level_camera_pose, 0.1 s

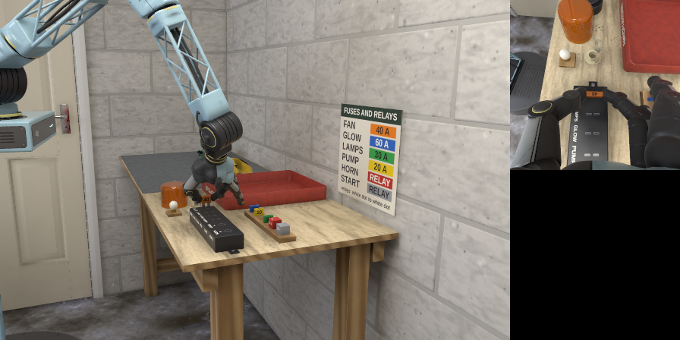R -141 353 1277, -21 77 60, 93 -3 36, 22, tips 0 -25 175, 30 98 175, 0 21 177, -30 98 175. Base. Camera 434, 0 21 98, 100 0 0
R465588569479577560593497536022t500500500i500500500m500500500r500500500 B500500500

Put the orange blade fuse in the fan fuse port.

R465590569479577560593497536007t500526489i500498500m500460480r500498500
